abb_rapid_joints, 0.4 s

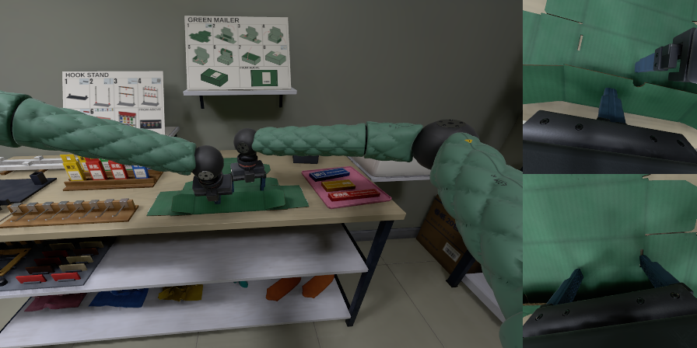R joints 98 27 -100 96 89 -78 58, 818 -9 16, 14 3 -99, 18 -98 0, 102. L joints 117 35 -122 119 73 -62 88, 742 93 35, 45 0 -89, 1 -100 0, 0. Torso joints 452. Base. Head -5 29. Camera 145 -7 459, 87 -7 -48, -8 -100 0
T_ROB_R: MoveAbsJ [97.8,27.5,-100.2,96.0,89.4,-78.3,58.5], vmax, fine, tool0;
T_ROB_R: g_MoveTo 102.2;
T_ROB_L: MoveAbsJ [117.0,35.3,-121.8,118.9,73.2,-62.5,88.2], vmax, fine, tool0;
T_ROB_L: g_MoveTo 0.0;
Set_torso [452.1];
Set_base [0.0,0.0,0.0];
Set_head [-4.7,28.6];

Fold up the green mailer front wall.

T_ROB_R: MoveAbsJ [97.1,27.2,-100.8,95.7,88.7,-77.7,58.4], vmax, fine, tool0;
T_ROB_R: g_MoveTo 102.4;
T_ROB_L: MoveAbsJ [115.3,34.9,-122.3,117.9,73.9,-61.7,87.3], vmax, fine, tool0;
Set_torso [448.8];
Set_base [0.0,-0.1,0.0];
